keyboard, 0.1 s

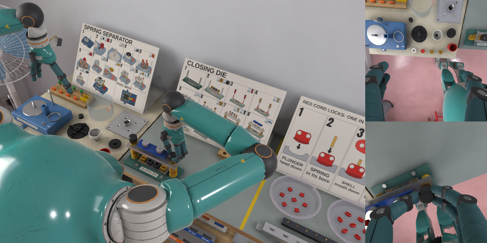R -11 859 713, 0 100 0, 65 0 -76, 20, tips 0 -20 145, 12 16 146, -12 17 146. L -416 666 852, 0 100 0, 87 0 -49, 126, tips 0 75 145, 12 -74 147, -12 -74 147. Base. Camera 1794, 2 70 71, 100 -3 0

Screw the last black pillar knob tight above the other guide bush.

R> e13 x15
